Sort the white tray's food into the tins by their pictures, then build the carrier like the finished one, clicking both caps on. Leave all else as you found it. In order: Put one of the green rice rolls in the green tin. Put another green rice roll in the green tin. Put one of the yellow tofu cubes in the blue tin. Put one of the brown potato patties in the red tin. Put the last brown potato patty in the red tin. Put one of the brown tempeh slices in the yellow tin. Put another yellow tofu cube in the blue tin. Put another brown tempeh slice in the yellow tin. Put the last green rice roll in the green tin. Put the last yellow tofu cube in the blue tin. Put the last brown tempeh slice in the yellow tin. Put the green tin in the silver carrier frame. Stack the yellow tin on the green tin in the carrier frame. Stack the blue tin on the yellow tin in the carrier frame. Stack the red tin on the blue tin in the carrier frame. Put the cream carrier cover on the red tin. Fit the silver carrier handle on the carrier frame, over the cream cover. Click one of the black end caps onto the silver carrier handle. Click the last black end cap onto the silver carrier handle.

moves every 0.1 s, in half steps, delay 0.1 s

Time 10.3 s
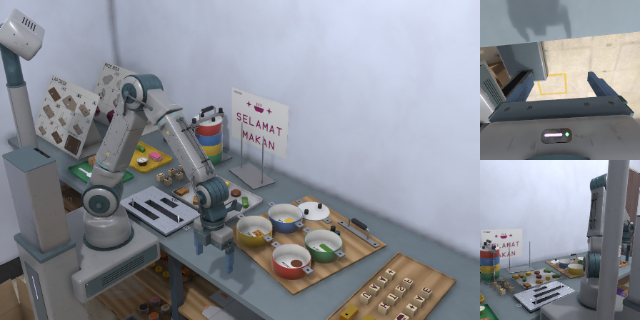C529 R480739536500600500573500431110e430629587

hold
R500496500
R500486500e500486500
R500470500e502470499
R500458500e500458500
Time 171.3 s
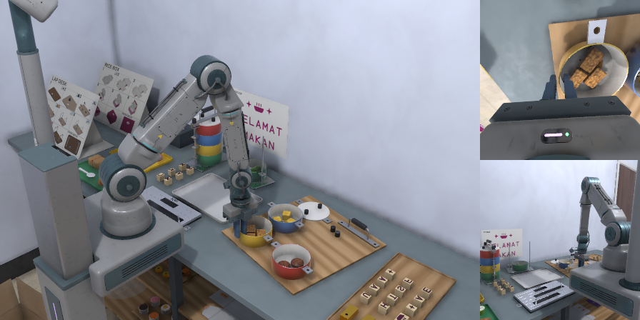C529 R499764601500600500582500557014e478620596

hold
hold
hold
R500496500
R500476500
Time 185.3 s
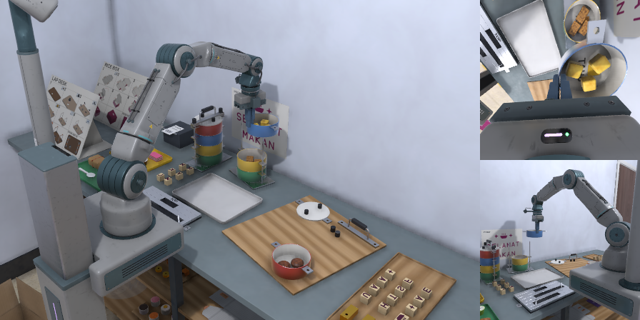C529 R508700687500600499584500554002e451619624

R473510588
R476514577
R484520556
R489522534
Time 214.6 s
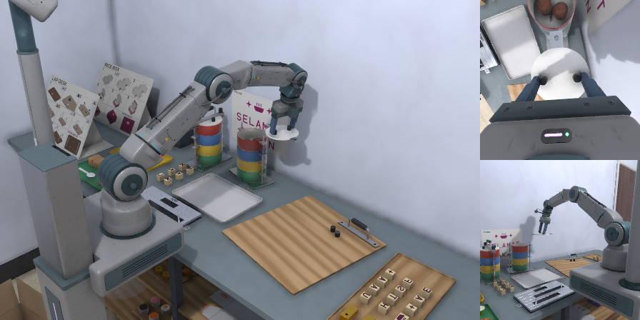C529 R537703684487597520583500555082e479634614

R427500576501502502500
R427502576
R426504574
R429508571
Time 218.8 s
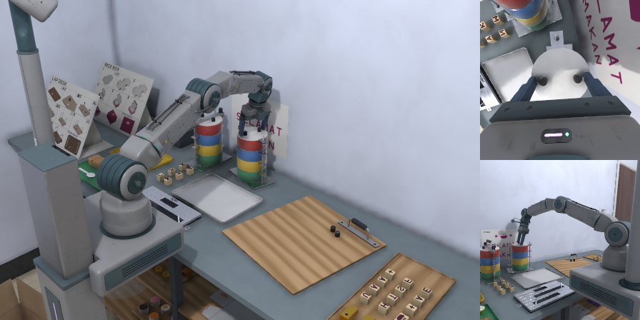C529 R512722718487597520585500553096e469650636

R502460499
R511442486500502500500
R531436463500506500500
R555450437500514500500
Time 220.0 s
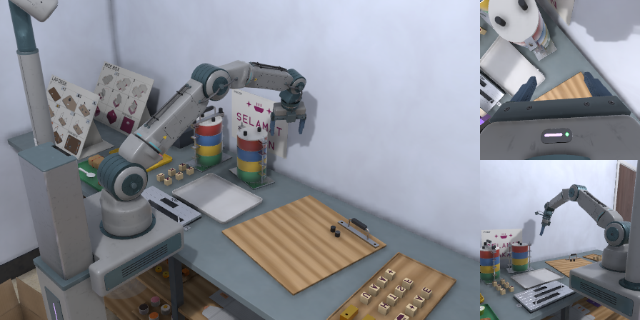C529 R545707681497596527600500509096e477631615

R577500414502536499500
R576500412502536499500
R577504414502534499500
R575506414502534499500
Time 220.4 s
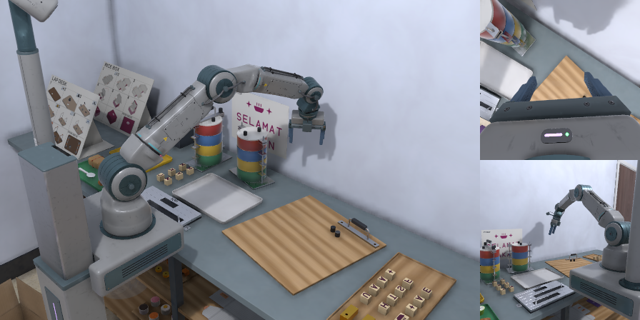C529 R562707662505596529599500483096e482630606

R575510414504534498500
R575514414504534498500
R575520414502536499500
R573530415502536499500
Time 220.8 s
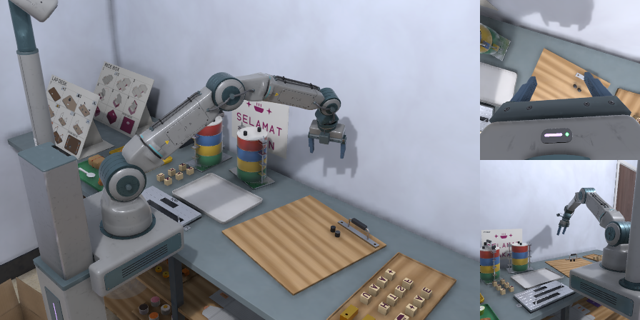C529 R578709643513595528591500458096e488633599

R572538418504534498500e532538478
R567548422503534496500
R562562429501534497500
R554576435501534497500
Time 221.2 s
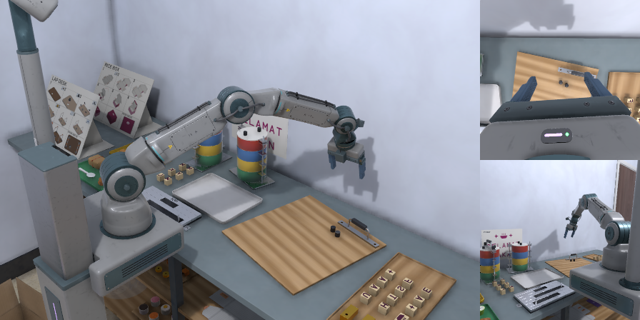C529 R593719626521594525577500436096e496641594

R547588445501534497500
R536594459501528497500
R522596476501520497500
R511584486501512497500
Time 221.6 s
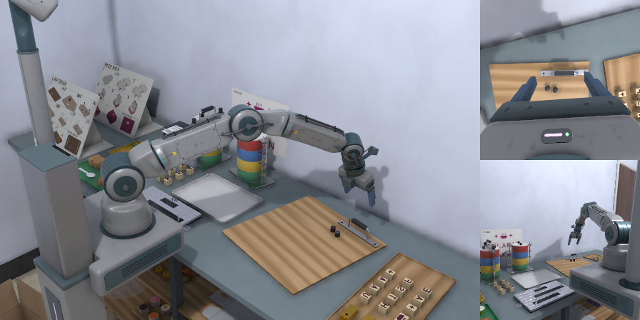C529 R602738615528594521560500420096e502654591

R506566493
R501542497
R500518500500500500500
hold
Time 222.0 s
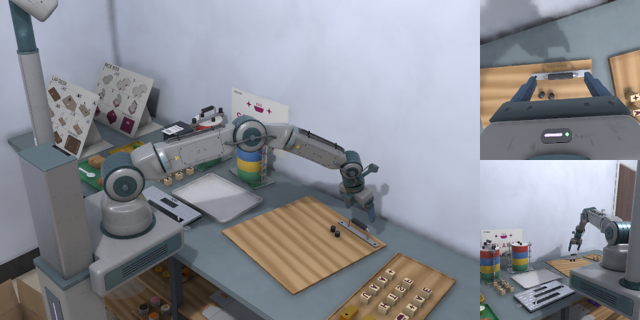C529 R603751614529594520557500418096e505663591

hold
hold
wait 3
R500516500500500500514
R502536499
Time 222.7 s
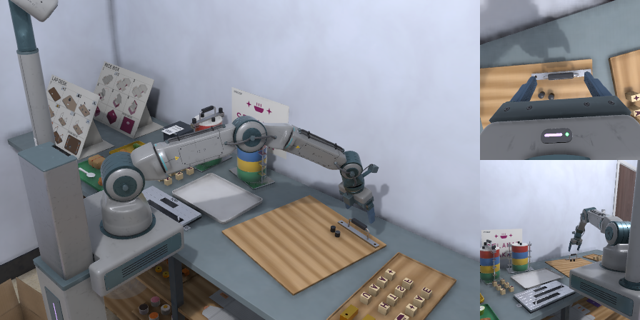C529 R603751614529594520558500418096e505663591

R502554499
R502560499
R500552500
R500538500
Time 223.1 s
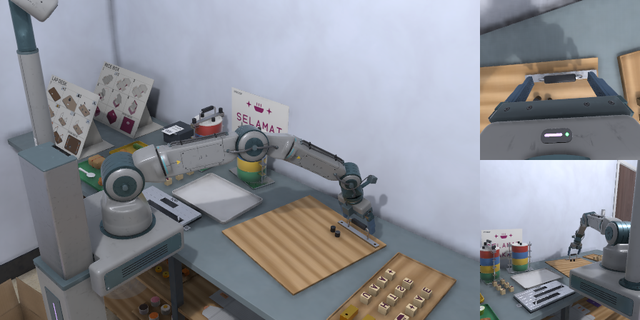C529 R603762614529594520558500418110e506671591

R500520500
hold
hold
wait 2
R500500500500500500460
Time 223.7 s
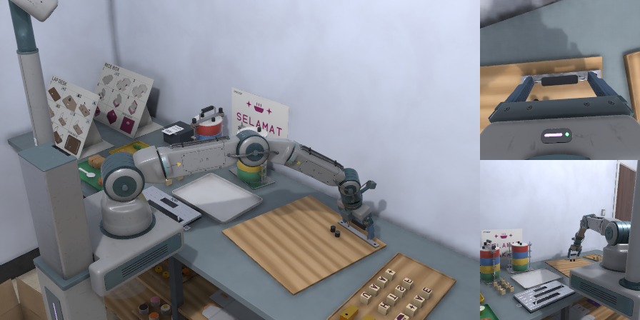C529 R603766614529594520557500418110e507674590

R500500500500500500460
R500500500500500500460
R500500500500500500490
R500496500500500500490
R500476500500500500490
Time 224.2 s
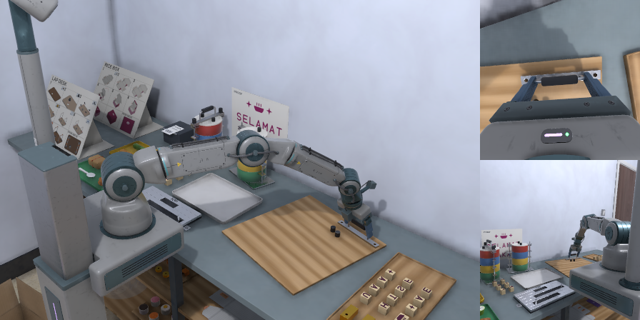C529 R603766614529594520557500418094e507675590

R498452501
R496428502
R497414504
R494404507
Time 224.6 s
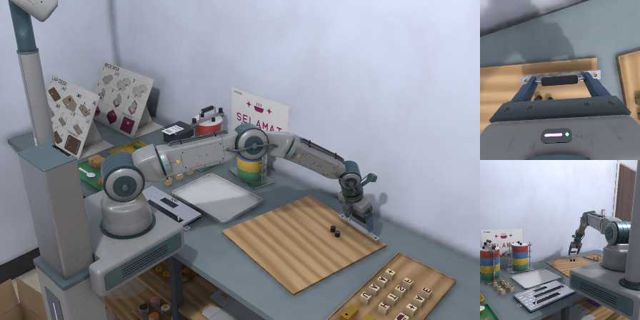C529 R603757614529594520557500418094e506667591

R490402511501502502500
R483402517
R478404524e469436519
R471408533
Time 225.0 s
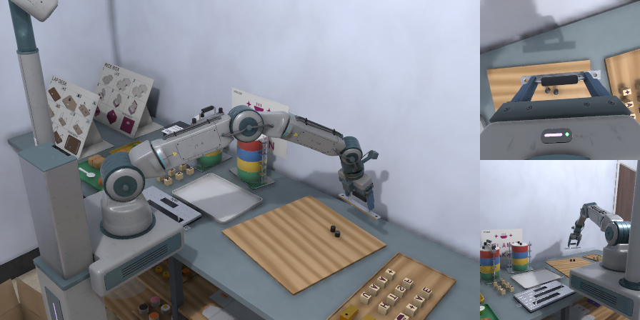C529 R601736616529594520557500418094e502653592

R466414540
R459420545500502500500
R456428552
R449436561
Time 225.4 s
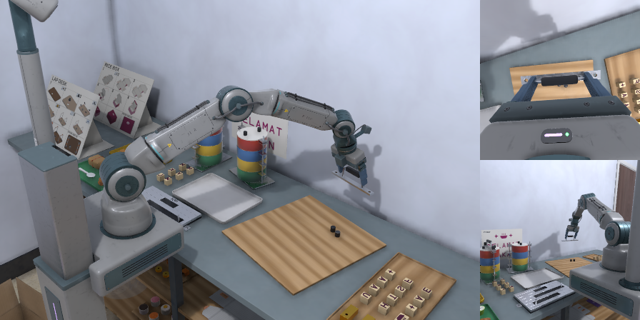C529 R594717624529594520556500417094e493639597

R445446566
R441456567
R440462570500502500500
R439470573
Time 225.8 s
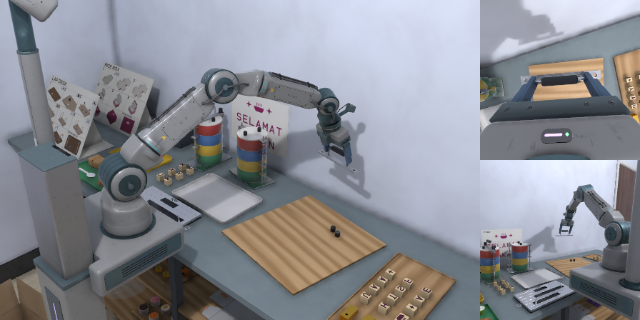C529 R582705638529594520556500417094e483629603

R436476576
R435484574
R434488575
R434492577e452490540
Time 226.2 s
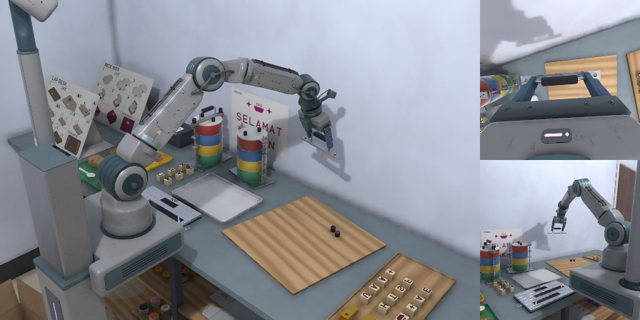C529 R568700654529594520555500417094e472623610

R434496577
R434498577500502500500
R435498574
R434498577
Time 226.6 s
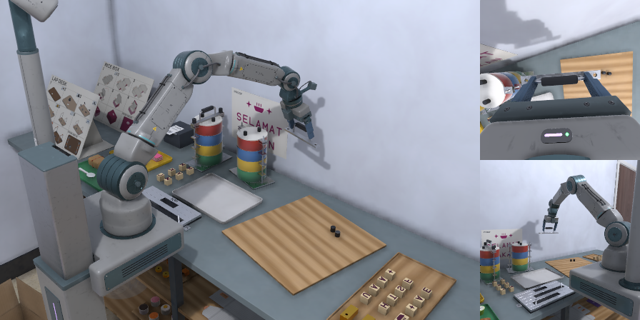C529 R554699671530594519555500416094e462621618

R433500578
R434500577
R436500576500502500500
R434500577
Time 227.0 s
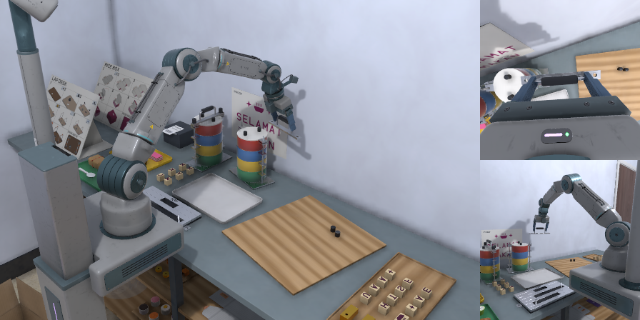C529 R540699688530594519554500416094e454622625

R434502577
R434502575
R435506574
R442510569
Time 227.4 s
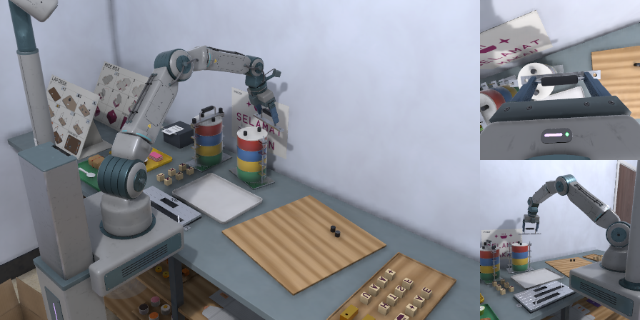C529 R526699704530594519554500416094e447626633

R448516559
R463520544
R477522526
R490514511
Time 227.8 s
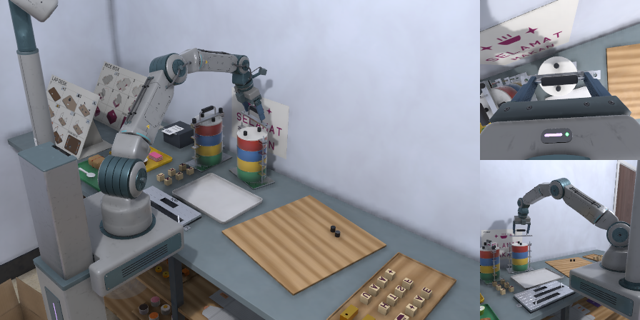C529 R515703717530594519554500416094e442631639

R497504504
hold
hold
hold
hold
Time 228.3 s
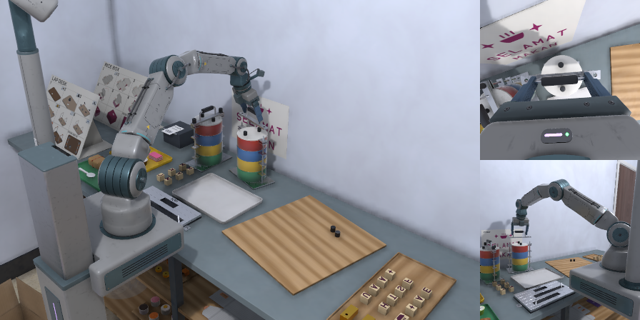C529 R514705719530594519554500416094e442633640

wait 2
R497516495
R496532491
R497536493
R499530498
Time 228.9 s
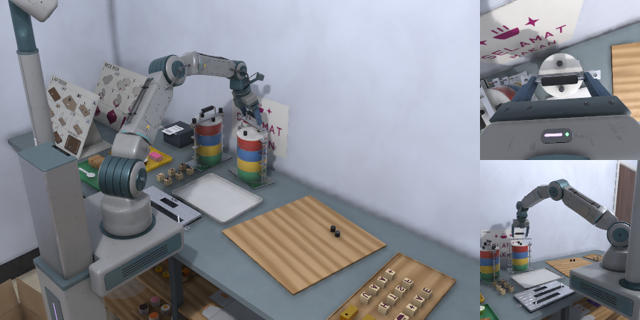C529 R513709718530594519554500416094e442633640

R500526500
R502524499
R501524497
R499522498
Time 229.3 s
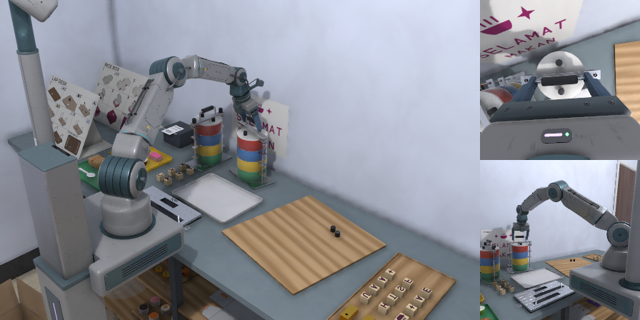C529 R513715718530594519554500416094e442634641

R500512500
hold
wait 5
R500502500501500502514
hold
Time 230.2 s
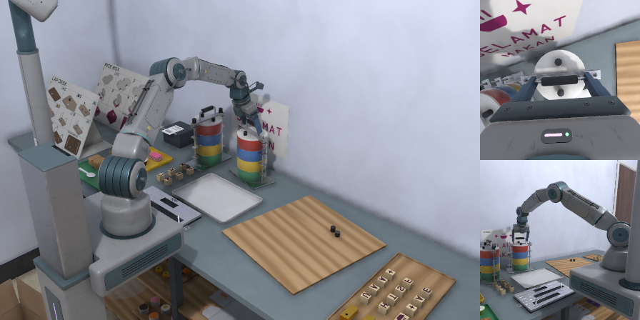C529 R513717718530594519554500416094e442635642

hold
hold
R500484500
R500462500e490490498
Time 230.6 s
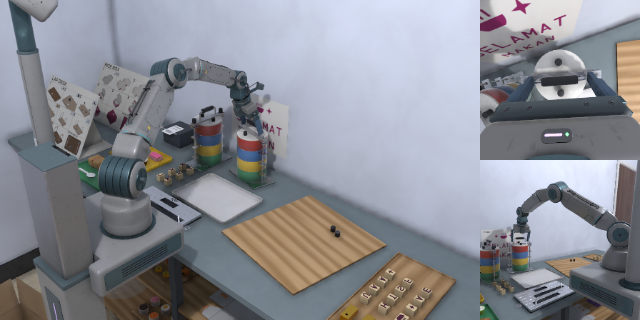C529 R513717718529594519554500416108e442635642

R504436494e491480491
R507420488
R524424467498494501500
R544448438496486502500
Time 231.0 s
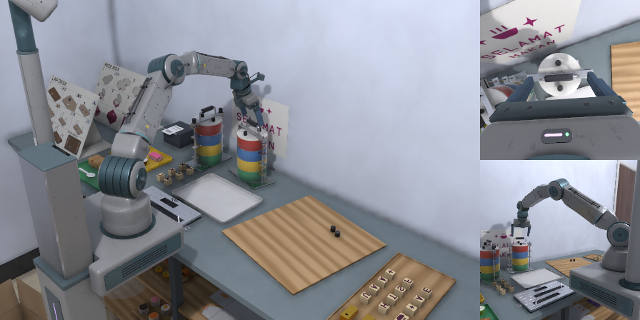C529 R514705717529594519554500416108e441631640

R557472418497478504500
R561486412496472506500
R561494412494468507500
R561500414494464505500
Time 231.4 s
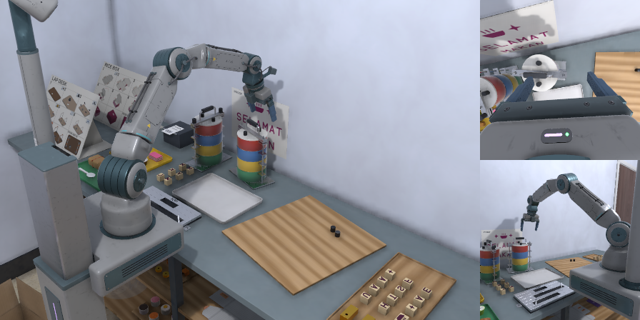C529 R525697701524595521566500425108e449622629

R562502411494464505500
R562502410494466505500
R562500410494466505500
R561500412493464503500
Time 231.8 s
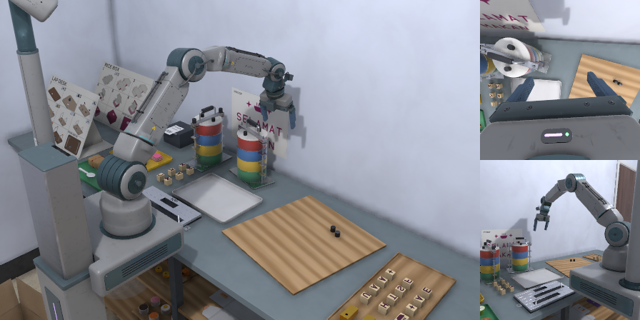C529 R538698682514597522583500445108e461620618

R561504412493464503500
R561506412493466503500
R562512410492466502500
R560516410492466502500
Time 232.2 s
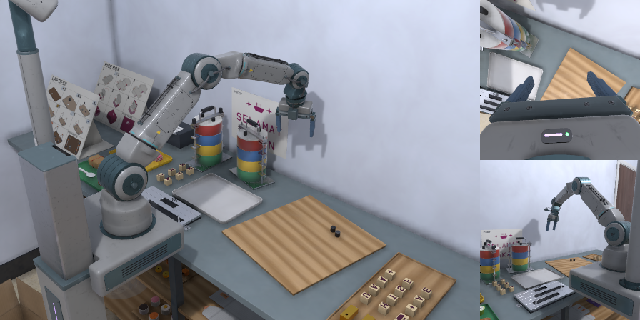C529 R551698663506598519595500468108e472622609

R559526413492466502500
R560536415492464502500
R557548418491464500500e548546480
R553556424493466499500
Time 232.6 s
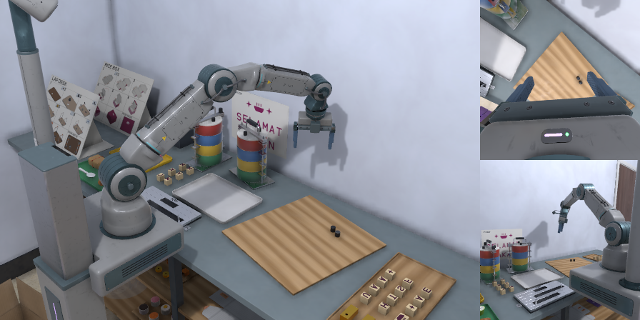C529 R564703643500599514600501495108e484629602

R546566432493466499500
R543578436492466497500
R537588447492466497500
R529596458492466497500
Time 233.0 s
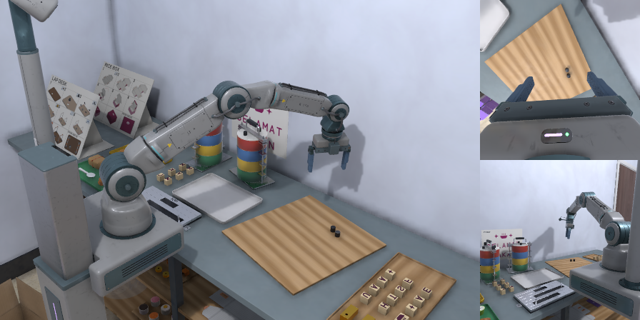C529 R575718628498600508598500521108e494640597

R524600467491466495500
R519604474491468495500
R512602483494472496500
R507598490496482497500
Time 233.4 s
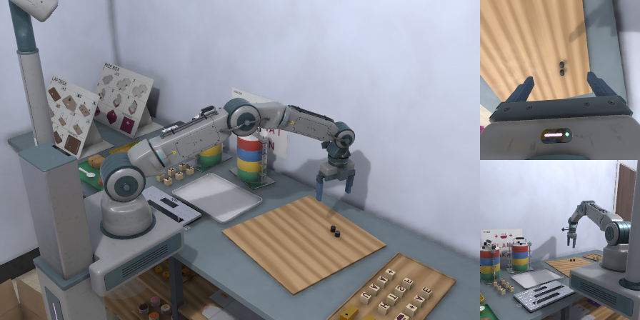C529 R580739620499600502589500545108e500653596

R504582494499490498500
R503562496
R502538499
hold
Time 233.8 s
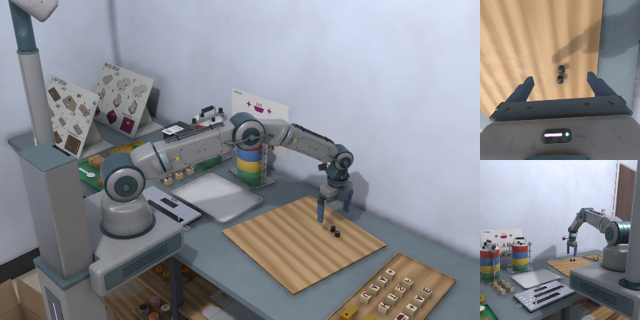C529 R581757619500600500585500553108e503664596

R498502501
hold
R500500500
hold
